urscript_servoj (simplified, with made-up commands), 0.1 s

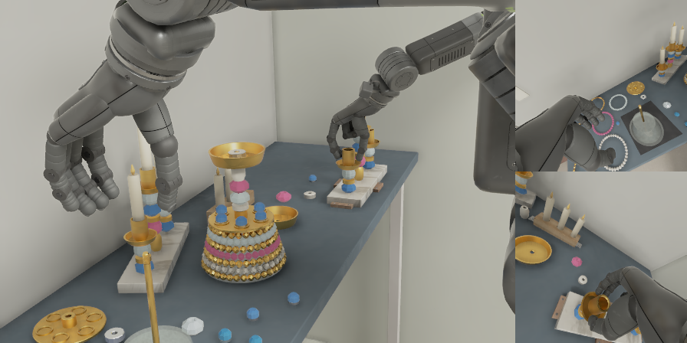R joints 43 91 -67 121 43 -48 64, 378 -425 113, -1 -1 -100, 98 -21 0, 36, tips 15 22 124, 23 72 125, 6 73 125, -10 40 61, -22 40 56. L joints 48 116 -43 119 113 -50 13, 326 434 337, 1 -20 -98, -100 0 -1, 47, tips 15 -16 124, 21 -78 126, 4 -78 125, -12 -78 122, -27 -80 109. Torso joints 363. Base. Camera 14 841 518, 40 -86 -32, -91 -41 -5
right: servoj([0.7568, 1.5815, -1.1670, 2.1082, 0.7418, -0.8323, 1.1151])
right: rq_move(160)
right: set_thumb([0.015, 0.022, 0.124])
right: set_index([0.023, 0.072, 0.125])
right: set_middle([0.006, 0.073, 0.125])
right: set_ring([-0.010, 0.040, 0.061])
right: set_little([-0.022, 0.040, 0.056])
left: servoj([0.8427, 2.0328, -0.7425, 2.0849, 1.9702, -0.8750, 0.2207])
left: rq_move(129)
left: set_thumb([0.015, -0.016, 0.124])
left: set_index([0.021, -0.078, 0.126])
left: set_middle([0.004, -0.078, 0.125])
left: set_ring([-0.012, -0.078, 0.122])
left: set_little([-0.027, -0.080, 0.109])
set_torso([0.363])
set_base([0.000, 0.000, 0.0000])

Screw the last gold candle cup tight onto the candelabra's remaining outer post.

right: servoj([0.7324, 1.6250, -1.1561, 2.0256, 1.0319, -0.5906, 0.6082])
right: set_thumb([0.016, 0.022, 0.124])
right: set_middle([0.006, 0.072, 0.125])
right: set_ring([-0.010, 0.040, 0.063])
right: set_little([-0.022, 0.040, 0.058])
left: servoj([0.8415, 2.0321, -0.7412, 2.0847, 1.9691, -0.8754, 0.2217])
left: rq_move(128)
left: set_thumb([0.015, -0.015, 0.124])
